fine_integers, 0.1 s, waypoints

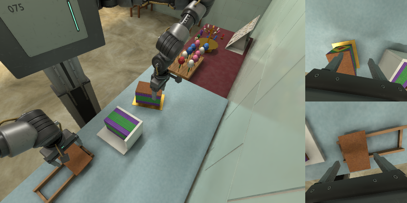R 331 -198 84, 0 0 -100, 22 -97 0, 101. L 381 291 156, 0 0 -100, 22 -98 0, 75. Base. Camera 708 -108 741, -41 45 -79, 69 72 5
33061,-19787,8365,31215,3518,16,10103,38076,29052,15645,31218,3401,-57,7492,0,0,0

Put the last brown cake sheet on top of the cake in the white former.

33061,-19787,6865,31196,3369,71,10103,38127,29063,15646,31133,3308,0,7492,2,4,0
